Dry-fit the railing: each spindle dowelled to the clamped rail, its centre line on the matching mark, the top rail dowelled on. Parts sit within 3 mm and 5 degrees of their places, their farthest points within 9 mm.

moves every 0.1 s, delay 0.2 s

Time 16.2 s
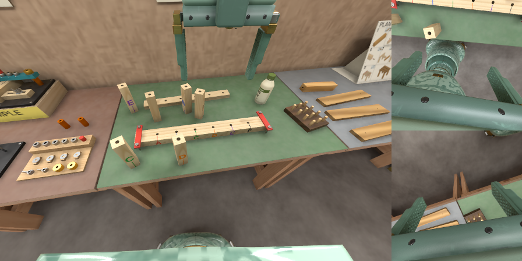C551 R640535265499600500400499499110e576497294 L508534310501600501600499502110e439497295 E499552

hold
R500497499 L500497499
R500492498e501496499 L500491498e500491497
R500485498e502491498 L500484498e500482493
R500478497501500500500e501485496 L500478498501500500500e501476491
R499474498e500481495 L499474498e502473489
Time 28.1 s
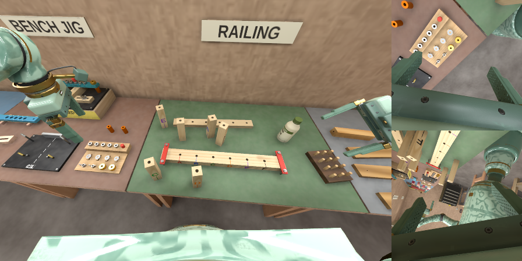C551 R604584309426567491546541421110e636539242 L408581320500600500542500409110e366545264 E499552

R532514499502499478500
R531511500502500479500e500499496
R530508501502500481500e500500497
R528505501503500482500e500500497
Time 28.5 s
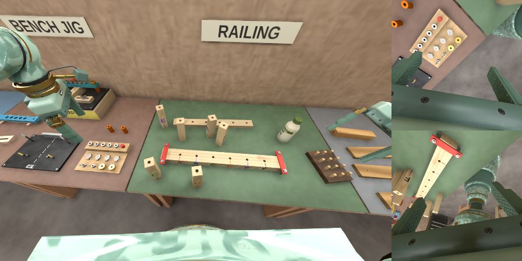C551 R618592308454588493559525423110e636538240 L408581320500600500542500409110e366545264 E499552

R526504502503500484500e500499497
R524502502502500486500e500499498
R522500502502500487500e500499499
R519500502502501488500e500500499
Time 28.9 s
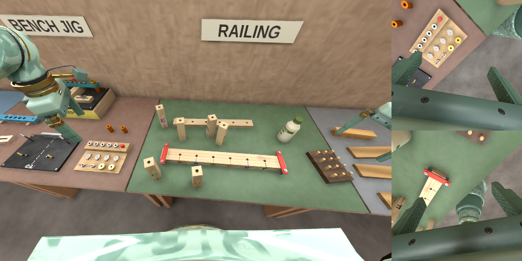C551 R630593308478597496564511424110e636538239 L408581320500600500542500409110e366545264 E499552

R516499502502501490500e500500499
R513498502502500492500e500500499
R511498502502500494500
R508499501501500495500e501500500
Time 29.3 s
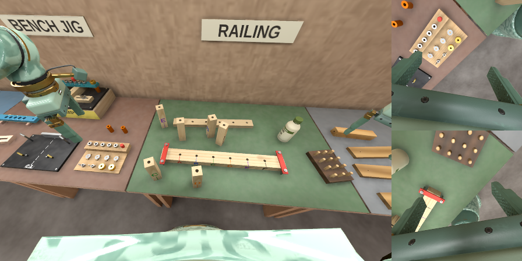C551 R638593309494600499564503423110e636537238 L408580320500600500542500409110e366545264 E499552

R505499500500500496500e500500500
R503499500e499500501
Re500500500
R500500500e500500500
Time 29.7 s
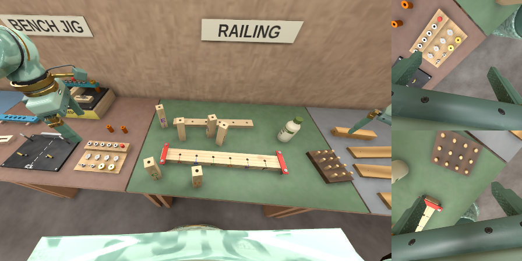C551 R641593309501600500564499423110e636537238 L408580320500600500542500409110e366544264 E499552

Re500500500
Re500500500
Re500500500
Re500500498
R499500499e500500499
R498501499e500500499
Re500500500
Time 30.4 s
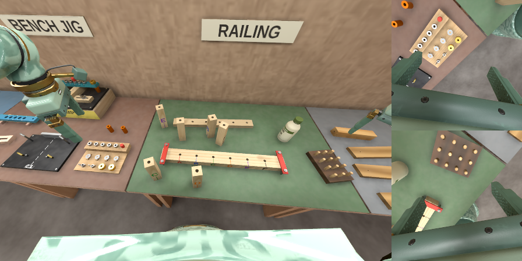C551 R641593310501600500564499423110e636537238 L408580320500600500542500409110e366545264 E499552

Re500500500
R500500500e500500500
Re500500500
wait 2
R500507502501500500486
R499516504501500500460
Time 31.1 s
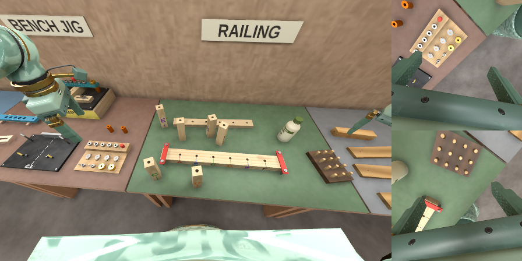C551 R641593310501600500564499423110e636537238 L408580320500600500542500409110e366544264 E499552

R499528507500500500460
R499538510500500500460
R499545512500500500460
R498548512501500500488
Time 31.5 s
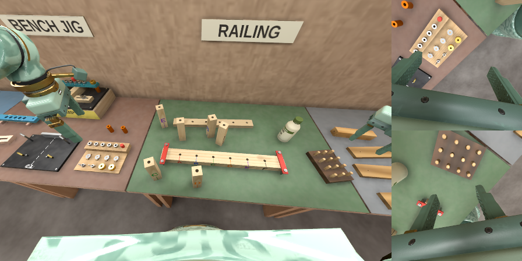C551 R641603312501600500564500423048e636539242 L408580320500600500542500409110e366545264 E499552

R498547510
R499542509
R500532506
R500521504
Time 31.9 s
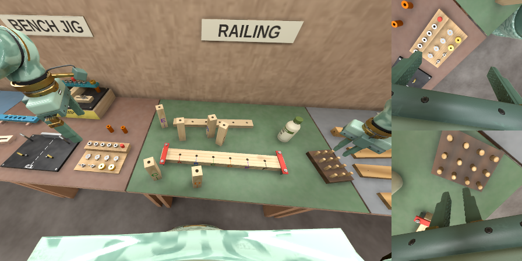C551 R640623317500600500564500423021e634545250 L408580320500600500542500409110e366544264 E499552

R500510501
hold
hold
hold
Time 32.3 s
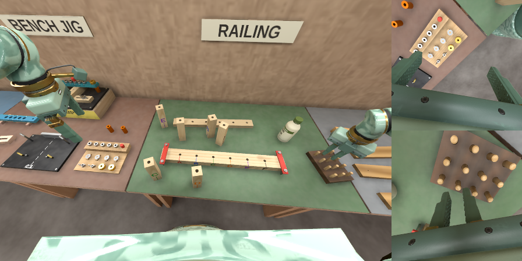C551 R640631319501600501564500423021e633548252 L408580320500600500542500409110e366544264 E499552

hold
hold
R501498500
R502497500
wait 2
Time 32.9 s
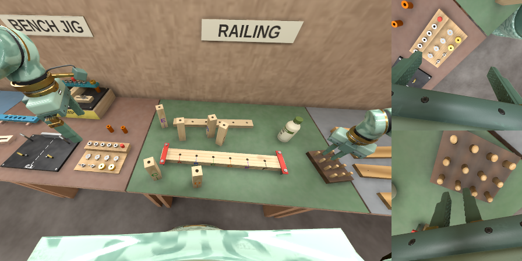C551 R640631319501600501564500423021e633547252 L408580320500600500542500409110e366544264 E499552

hold
R500507498
R499514498
R499517498500500501500
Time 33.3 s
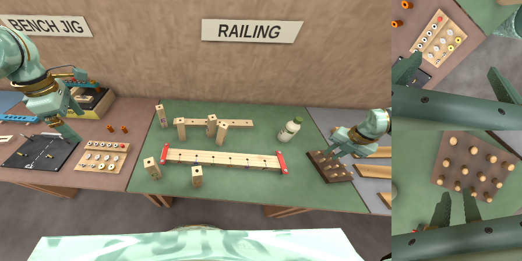C551 R641631318501600501564500423021e633548252 L408580320500600500542500409110e366545264 E499552

R500517499
R500515500
R500511499
R500506499
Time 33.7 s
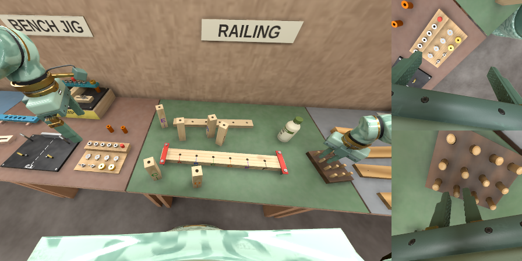C551 R641639318500600501564501423021e632551254 L408580320500600500542500409110e366545264 E499552

hold
hold
R500499500500500500479
hold
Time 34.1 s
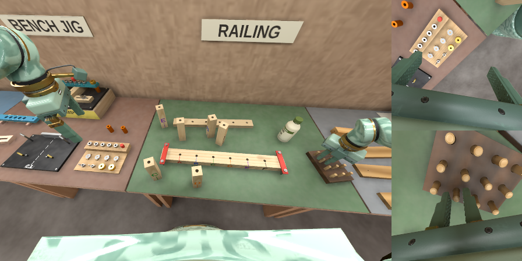C551 R641640318500600501564501423021e632551255 L408580320500600500542500409110e366544264 E499552

hold
hold
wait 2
R500494500
R499487499
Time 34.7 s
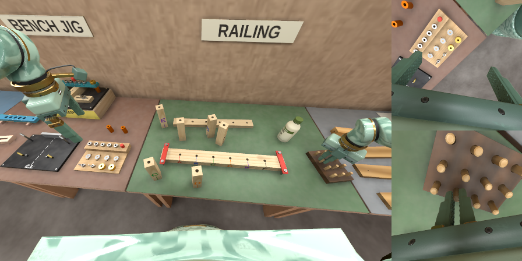C551 R641640318500600501564501423009e632551255 L408580320500600500542500409110e366544264 E499552

R496477499
R490470500
R473473500
R456481499
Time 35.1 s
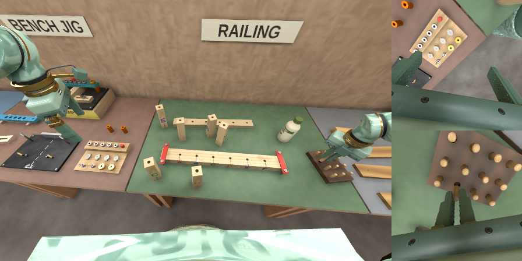C551 R638631318500600501564501423009e633548252 L408580320500600500542500409110e366545264 E499552

R447488500
R444493500
R444496499e496502514
R444497499
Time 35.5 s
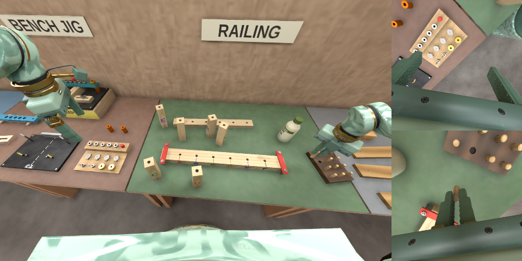C551 R620626318500600501564500423009e634546251 L408580320500600500542500409110e366545264 E499552

R444497500
R445498500
R447500500
R452502499
